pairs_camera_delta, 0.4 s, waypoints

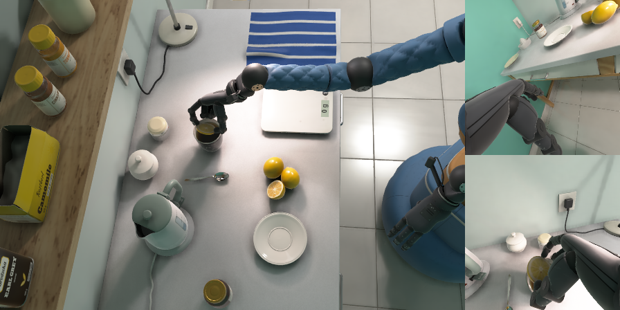R -74 -79 1320, -20 85 49, -81 -42 40, 30, tips 17 14 110, 27 78 111, 6 44 65, -13 42 58. L 486 188 1249, 12 39 91, 77 -62 17, 96, tips 17 13 122, 29 -106 123, 6 -107 125, -18 -107 121. Camera 1287, -12 -39 -91

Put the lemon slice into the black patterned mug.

R: position x=+1 y=+5 z=+20 rotation rx=+0.1 ry=-0.1 rz=+0.2 grip=-15 thumb thumb_x=+0 thumb_y=+3 thumb_z=+0 index index_x=+0 index_y=-3 index_z=-1 middle middle_x=+0 middle_y=+0 middle_z=+0 ring ring_x=+0 ring_y=+0 ring_z=+0 | L: position x=+0 y=+0 z=+0 rotation rx=+0.0 ry=-0.1 rz=+0.0
